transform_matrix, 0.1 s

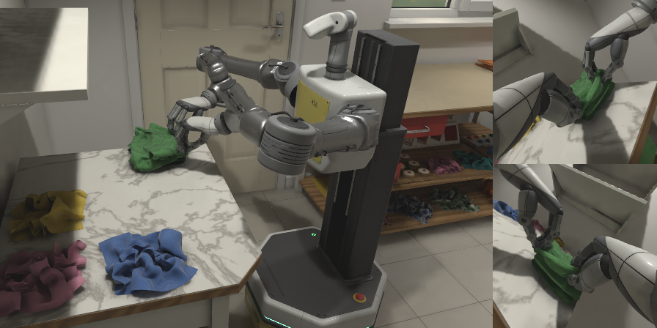R 529 -115 858, 54 25 -81, 73 34 59, 5, tips 17 43 133, 26 64 136, 7 65 136, -12 58 131. L 521 -2 860, 34 -23 -91, -75 53 -41, 0, tips 18 -47 132, 25 -61 135, 7 -59 134, -11 -55 132. Base. Camera 743 1146 1457, -30 -82 -49, -95 31 5
right matrix: -0.424 0.729 0.538 0.529 0.906 0.344 0.247 -0.115 -0.005 0.592 -0.806 0.858; gripper: 0.005; thumb: 0.017 0.043 0.133; index: 0.026 0.064 0.136; middle: 0.007 0.065 0.136; ring: -0.012 0.058 0.131
left matrix: -0.575 -0.745 0.337 0.521 -0.818 0.526 -0.232 -0.002 -0.004 -0.409 -0.913 0.860; gripper: 0.000; thumb: 0.018 -0.047 0.132; index: 0.025 -0.061 0.135; middle: 0.007 -0.059 0.134; ring: -0.011 -0.055 0.132
base: 0.000 0.000 0.000

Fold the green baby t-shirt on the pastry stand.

right matrix: -0.424 0.739 0.524 0.528 0.906 0.347 0.243 -0.115 -0.002 0.577 -0.817 0.855; gripper: 0.000; thumb: 0.018 0.053 0.130; index: 0.024 0.054 0.133; middle: 0.007 0.058 0.133; ring: -0.012 0.057 0.131
left matrix: -0.575 -0.746 0.337 0.521 -0.818 0.527 -0.232 -0.002 -0.004 -0.409 -0.913 0.859; thumb: 0.017 -0.046 0.132; index: 0.024 -0.059 0.134; middle: 0.007 -0.060 0.134; ring: -0.011 -0.060 0.132
